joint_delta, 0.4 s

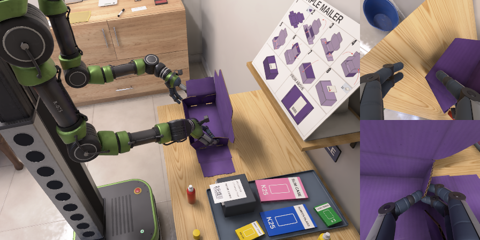R joints -14 -3 81 50 -34 60, 578 -82 43, 72 -6 -69, -8 -100 1, 0, tips 0 -3 140, 12 18 147, -12 8 144. L joints 12 -11 97 69 -58 90, 505 168 89, 41 -31 -86, 53 -68 50, 66, tips 0 41 145, 12 -41 147, -12 -41 147. Torso joints 741. Base. Camera 328 -877 945, 10 72 -68, 98 -20 -8

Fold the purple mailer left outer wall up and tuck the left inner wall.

R497501487514496488500t500513492i500473489m500486494 L511521472498457442495t500495500i500506499m500506499 T499
